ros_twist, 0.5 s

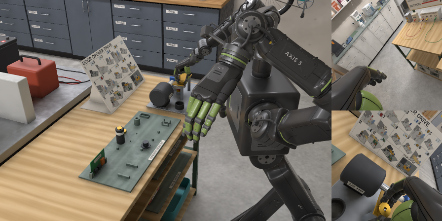R 232 -584 122, 2 1 -100, 89 -45 1, 19, tips 15 30 124, 24 65 125, 6 64 125, -10 43 56, -22 42 51. L 270 416 508, 0 1 -100, -77 -64 -1, 96, tips 15 12 123, 21 -106 124, 4 -106 125, -13 -107 122, -28 -104 102. Base. Camera 385 1085 939, -3 -86 -51, -100 5 -1

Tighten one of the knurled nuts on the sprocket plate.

right_twist: {linear: {x: 0.000, y: 0.001, z: -0.003}, angular: {x: 0.04, y: 0.00, z: -1.32}}
right_gripper: {position: 0.004}
right_thumb: {thumb_x: 0.000, thumb_y: 0.000, thumb_z: 0.000}
right_index: {index_x: 0.000, index_y: 0.000, index_z: 0.000}
right_middle: {middle_x: 0.000, middle_y: 0.000, middle_z: 0.000}
right_ring: {ring_x: 0.000, ring_y: 0.000, ring_z: 0.000}
right_little: {little_x: 0.000, little_y: 0.000, little_z: 0.000}
left_twist: {linear: {x: -0.001, y: -0.001, z: 0.000}, angular: {x: 0.00, y: 0.00, z: 0.00}}
left_gripper: {position: 0.096}
left_thumb: {thumb_x: 0.000, thumb_y: 0.000, thumb_z: 0.000}
left_index: {index_x: 0.000, index_y: 0.000, index_z: 0.000}
left_middle: {middle_x: 0.000, middle_y: 0.000, middle_z: 0.000}
left_ring: {ring_x: 0.000, ring_y: 0.000, ring_z: 0.000}
left_little: {little_x: 0.000, little_y: 0.000, little_z: 0.000}
cmd_vel: {linear: {x: 0.000, y: 0.000}, angular: {z: 0.000}}
